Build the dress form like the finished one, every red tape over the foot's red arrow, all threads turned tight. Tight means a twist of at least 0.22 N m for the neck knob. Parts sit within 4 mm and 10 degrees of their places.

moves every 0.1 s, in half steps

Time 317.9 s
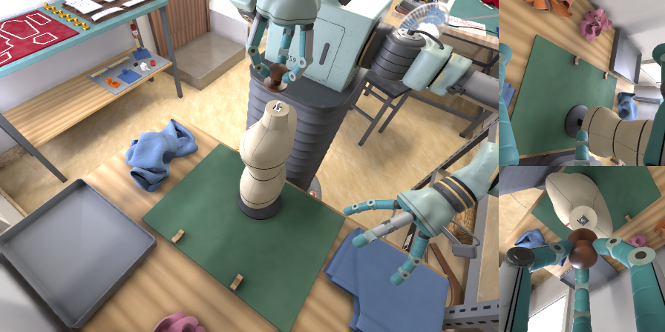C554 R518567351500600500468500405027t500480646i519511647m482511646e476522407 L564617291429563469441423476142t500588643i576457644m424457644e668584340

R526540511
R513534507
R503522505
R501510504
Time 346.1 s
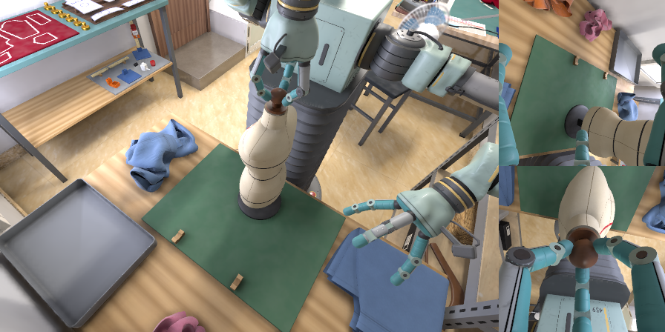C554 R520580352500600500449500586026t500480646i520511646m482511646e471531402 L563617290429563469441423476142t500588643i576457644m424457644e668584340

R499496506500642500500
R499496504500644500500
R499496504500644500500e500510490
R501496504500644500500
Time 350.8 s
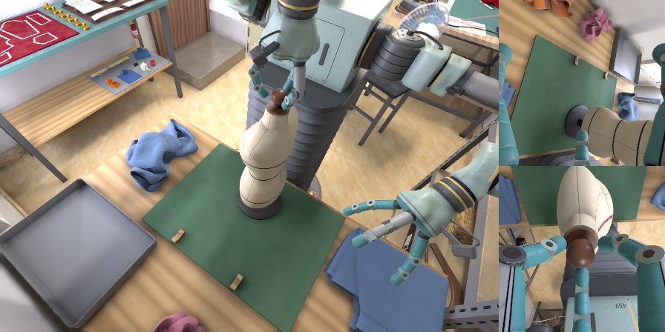C554 R520580352500600500454500589042t500471646i525515647m476514646e471531402 L563617290429563469441423476142t500588643i576457644m424457644e668584340

R499496504500358500500
R499498504500358500500
R499498504500358500500
R501498504500356500500
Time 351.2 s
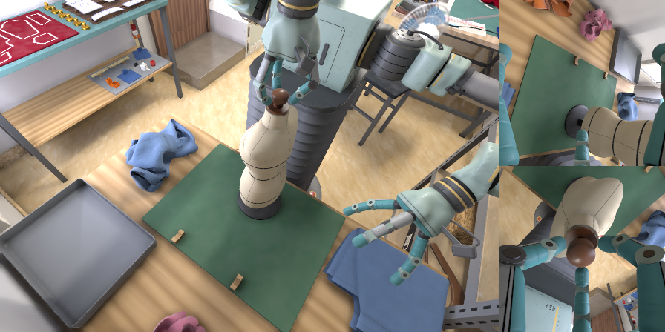C554 R520580352500600500405500532042t500471646i525515647m476514646e472530402 L563617290429563469441423476142t500588643i576457644m424457644e668584340

R499498504500356500500
R499498504500356500500
R499498504500356500500
R499498504500358500500
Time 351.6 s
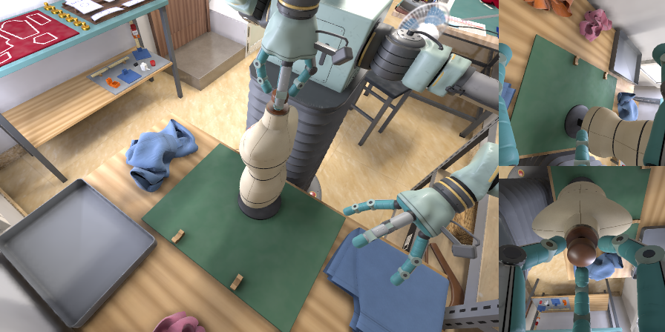C554 R520580352500600500411500455042t500471646i525515647m476514646e472530403 L563617290429563469441423476142t500588643i576457644m424457644e668584340

R499498504500358500500
R499498504500358500500
R499498504500364500500
R501498504500400500500
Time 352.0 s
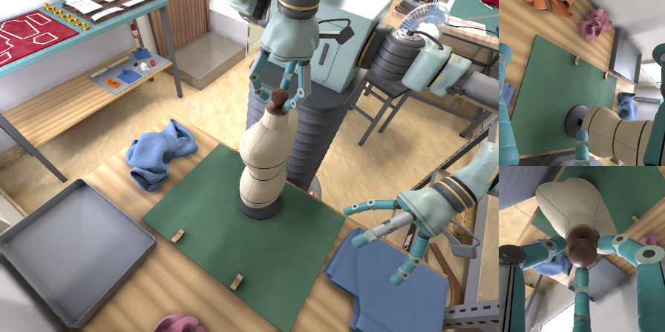C554 R520580352500600500466500406042t500471646i525515647m476514646e472529403 L563617290429563469441423476142t500588643i576457644m424457644e668584340

R501498504500442500500
hold
hold
R499496504
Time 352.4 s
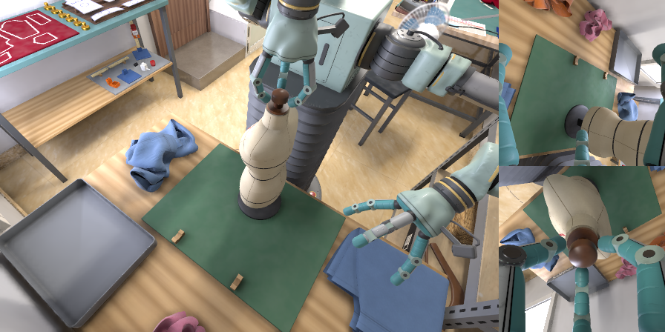C554 R520580352500600500482500402042t500471646i525515647m476514646e472529403 L563617290429563469441423476142t500588643i576457644m424457644e668584340

hold
hold
R499498504t500504500i497498500m503498500
R499498504498504500500i496497500
Rt500504500m504498500
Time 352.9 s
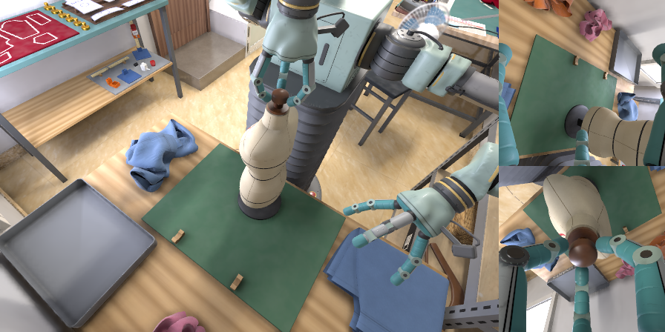C554 R520580352500600500481500402035t500475646i523513647m478513646e472529403 L563617290429563469441423476142t500588643i576457644m424457644e668584340

R499498504500506500500t500504500i496498500m504498500
R499498504500506500500t500504500i496498500
R499498504500514500500t500504500i498499500m504498500
R499498504500548500500t500505498i492496497m507496497
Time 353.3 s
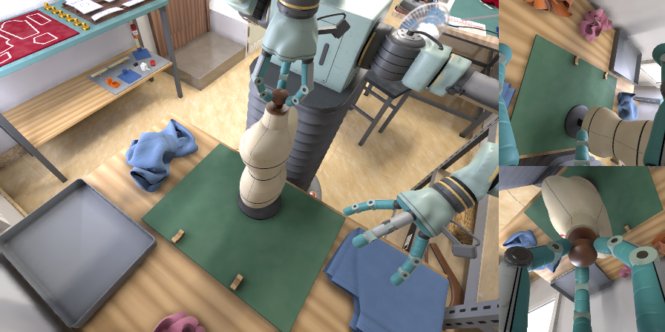C554 R520580352500600500476500403030t500478647i521512647m481512647e472529403 L563617290429563469441423476142t500588643i576457644m424457644e668584340

R499498504500586500500t500517491i476487486m522487486e500510492
R499498504500618500500t500528483i464480472m534479473
R499498504500634500500t500530481i461479469m536478470
R501496504500640500500t500524486i467482476m530481478
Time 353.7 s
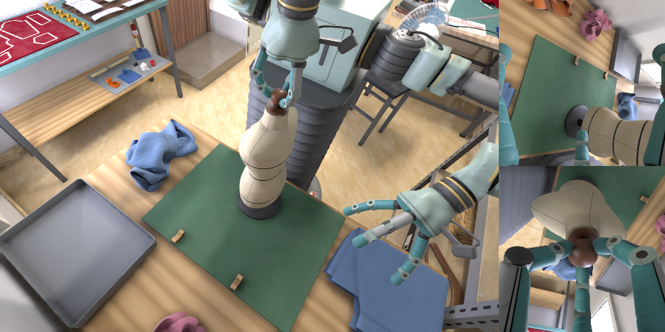C554 R520580352500600500425500434026t500480645i520511646m483511645e472530403 L563617290429563469441423476142t500588643i576457644m424457644e668584340

R501496504498640500500t500520489i471485481m525484483
R501496504498642500500
R499496504498642500500
R499496504500642500500
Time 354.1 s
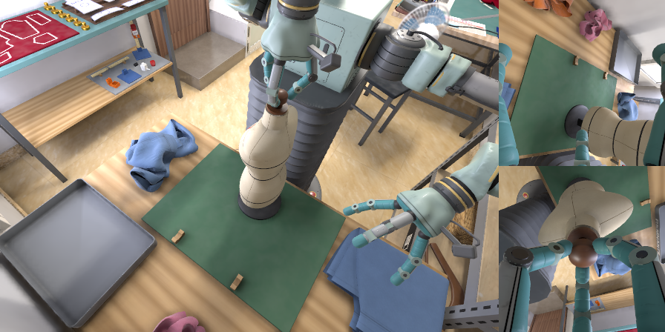C554 R520580352500600500400500505026t500480645i520511646m483511645e472530402 L563617290429563469441423476142t500588643i576457644m424457644e668584340

R499496504500642500500
R499496504500642500500
R499496504500642500500
R499496504500642500500
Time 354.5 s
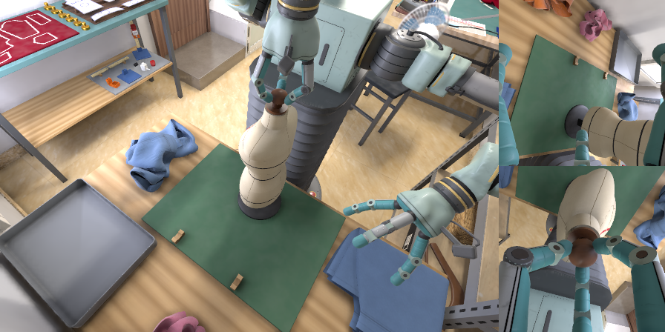C554 R520580352500600500432500573026t500480645i520511646m483511645e472531402 L563617290429563469441423476142t500588643i576457644m424457644e668584340

R499496504500642500500
R499496504500642500500e498510491
R499496504500640500500
R499496506500640500500
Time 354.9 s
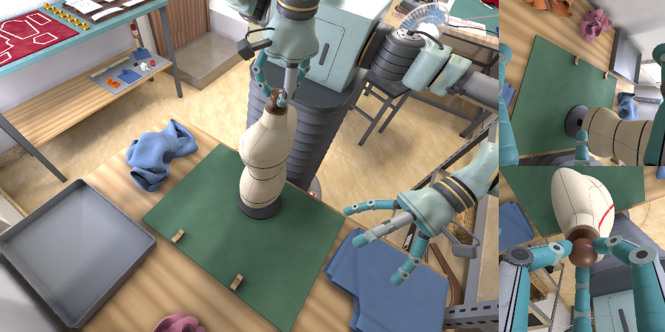C554 R520580352500600500502500600026t500480645i520511646m483511645e471532402 L563617290429563469441423476142t500588643i576457644m424457644e668584340

R499496504500642500500i470486481
R501496504500642500500
R501496504500642500500
R501496504500642500500
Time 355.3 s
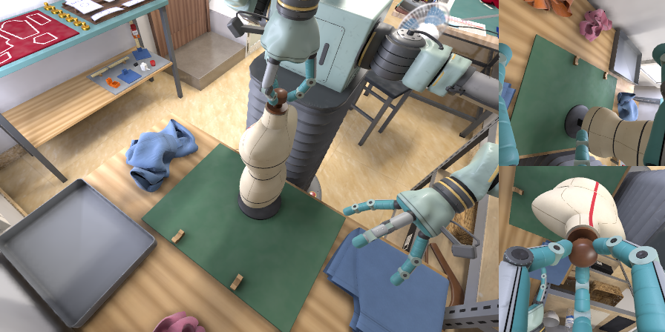C554 R520580352500600500571500570026t500480645i520511646m483511645e471532401 L563617290429564469441423476142t500588643i576457644m424457644e668584340

R500496506500638500500
R499496506500622500500
R499496506500602500500
R499496504500586500500t500523487i466484477m528481479
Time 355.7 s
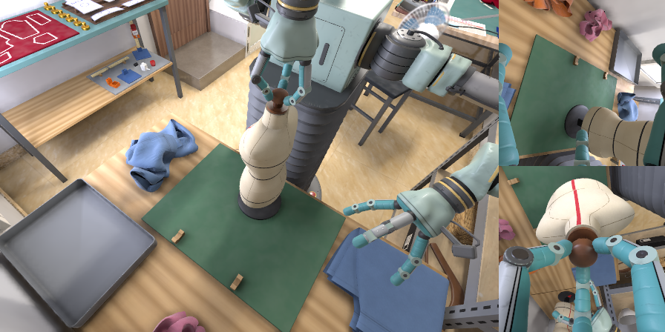C554 R520580352500600500599500513026t500480645i520510646m483511645e470533401 L563617290429563469441423476142t500588643i576457644m424457644e668584340

R499496504500578500500t500526484i463483473m531479475e502510490
R501496504500574500500t500529482i460482469m533477471
R501496504500574500500m533477472
R501496504500574500500
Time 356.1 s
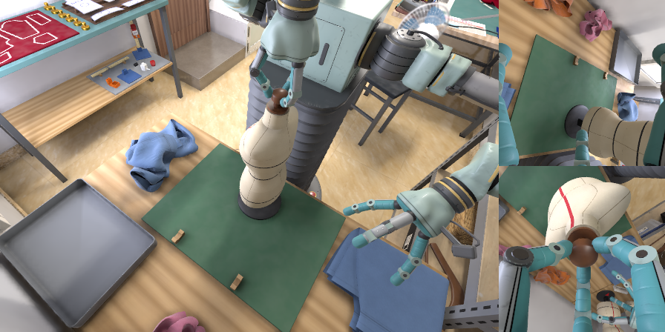C554 R520580352500600500596500473026t500480645i521509646m484512645e470534400 L563617290429564469441423476142t500588643i576457644m424457644e668584340

R501496504500572500500m532476472
R499496504500560500500
R499496504500546500500i458485470m530475473
R499496506500534500500
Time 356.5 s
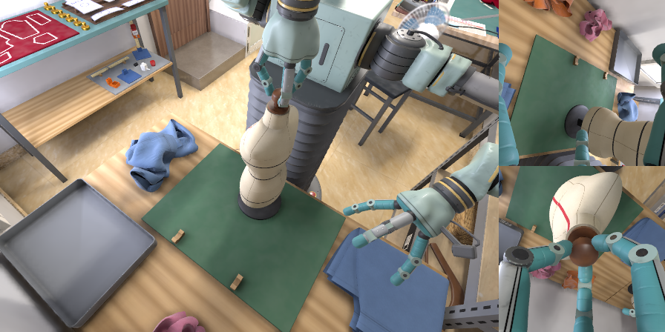C554 R520580351500600500584500445026t500480645i523508646m486513645e470535400 L563617290429563469441423476142t500588643i576457644m424457644e668584340

R500496506500530500500i456487469m528473473
R500496506500528500500
R501496504500528500500
R499498504500496500500
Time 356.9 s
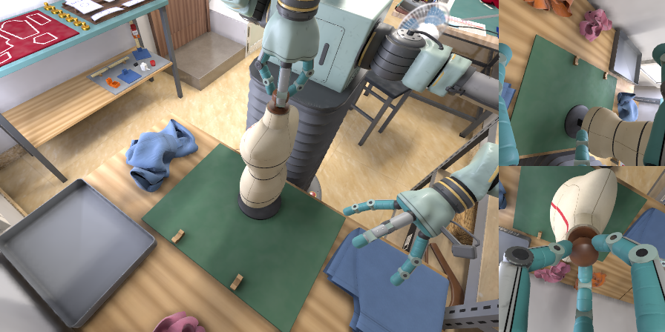C554 R520580352500600500575500434026t500480645i523508646m486513645e470535399 L563617290429563469441423476142t500588643i576457644m424457644e668584340

Rt501528482i455488468m527472473
hold
Rt501528483m528472473
hold
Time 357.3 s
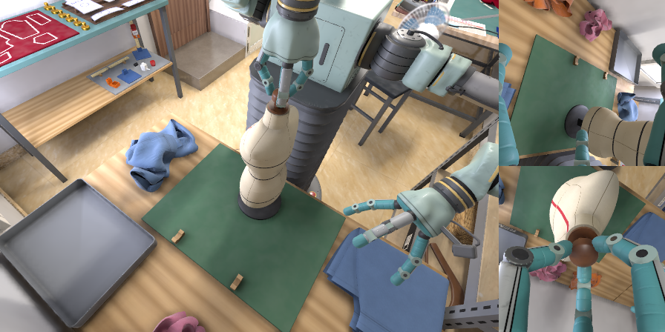C554 R520580352500600500580500440026t500480645i522509646m485512645e470535399 L563617290429563469441423476142t500588643i576457644m424457644e668584340

Rt501521489i465490480m523479482
R499496504t500506497i489497496m507493496
Rt500499500i501500500m499500500
R501494504t500498500i501501500m498501500
Rt500497500i502502500m498501500
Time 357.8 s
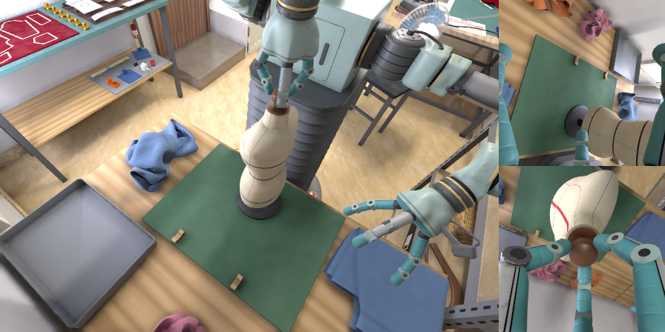C554 R520580352500600500580500439032t500477645i524510646m483514646e470535400 L563617290429563469441423476142t500588643i576457644m424457644e668584340

R501494504t500496500i503503500m496501500
R499492504t500486500i510508500m485506500
R499480504t500478501i516512500m478509501
R497464505498500500500t500479501i516512500m479510501
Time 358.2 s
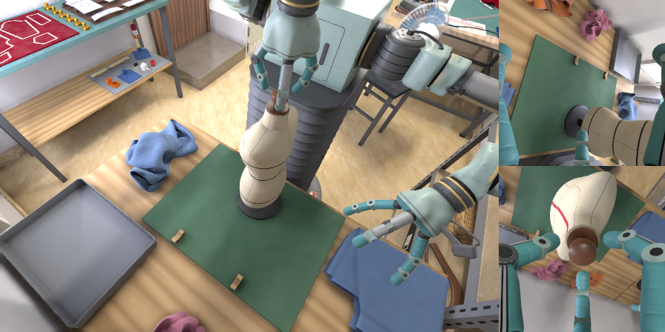C554 R520578352500600500579500439065t500459646i536519647m466521646e470534400 L563617290429563469441423476142t500588643i576457644m424457644e668584340

R492448508496498501500
R485438513489494501500t500494500i505504500m494503500
R474440520483490502500
R462448528477484502500
